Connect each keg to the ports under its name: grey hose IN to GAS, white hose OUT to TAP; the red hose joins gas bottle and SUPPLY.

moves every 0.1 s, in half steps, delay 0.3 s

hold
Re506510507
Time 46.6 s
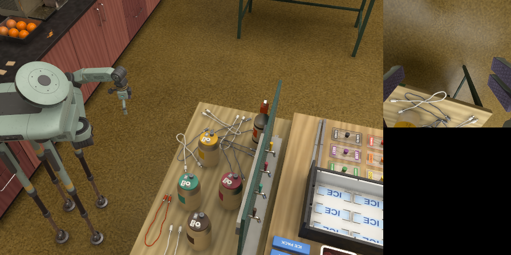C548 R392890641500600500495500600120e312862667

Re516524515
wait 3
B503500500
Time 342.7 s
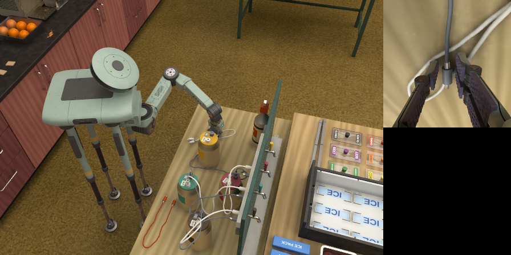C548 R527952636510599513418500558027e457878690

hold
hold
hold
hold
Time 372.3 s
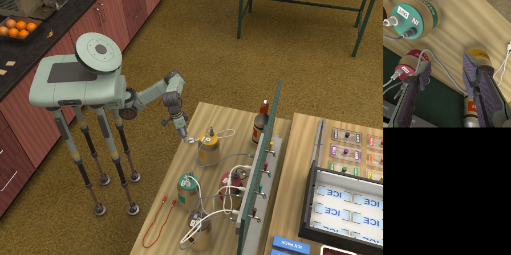C548 R478864559521597489463518591050e465845647

R482530557495446507500e509520544
R483532560495444509500e511528545
R487534561494446510500
R490534565494446510500
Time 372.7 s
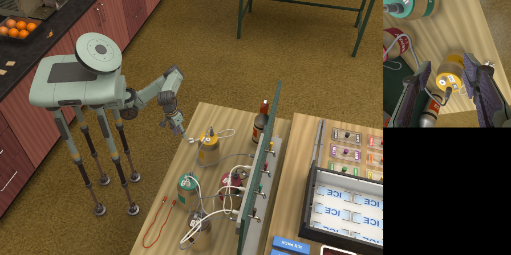C548 R474870570523597494428521566050e466846658

R492532565492446510500
R497532565491448512500
R500532566491446512500
R502532567489446511500
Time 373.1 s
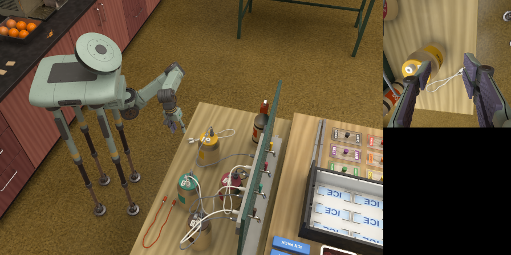C548 R471878584518598497407518531050e464850672

R502532567490448509500
R506532569490446509500
R509532566490444509500
R512534563491444507500
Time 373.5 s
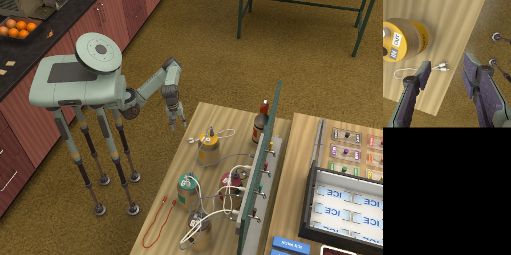C548 R471885598512599495401511489050e458854689

R515534561493444506500
R520536561493444506500
R524538556493442506500
R526540549495444507500
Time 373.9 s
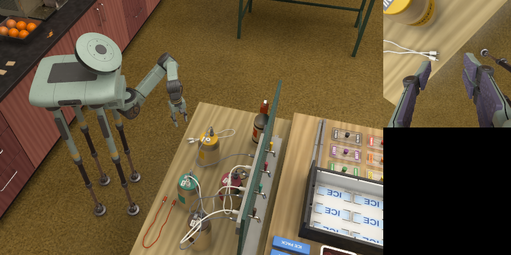C548 R473892613509599492414504449050e448858703

R529542543499444508500
R533548538500442511500e495518513
R536556529503444514500e520534503
R538564519506448517500e530524490
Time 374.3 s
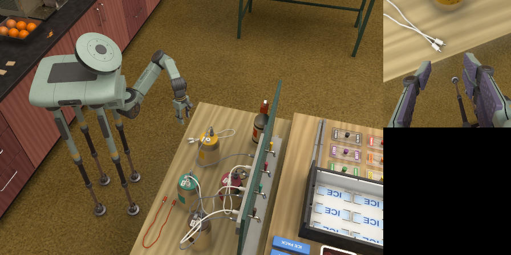C548 R478901624507599492444497417050e440860711

R538578508509452521500e536512479
R533586498510460519500e540514474
R524590494507470515500
R514584492504482512500
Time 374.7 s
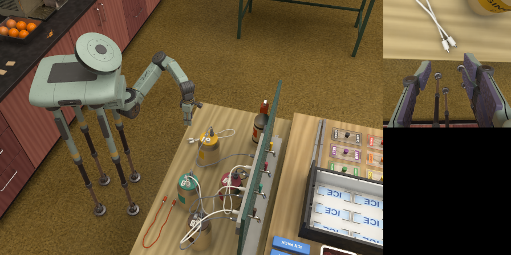C548 R486914630498600496483496402050e445865710

R504564495502492507500
R497544497
R496522499501500498500
hold
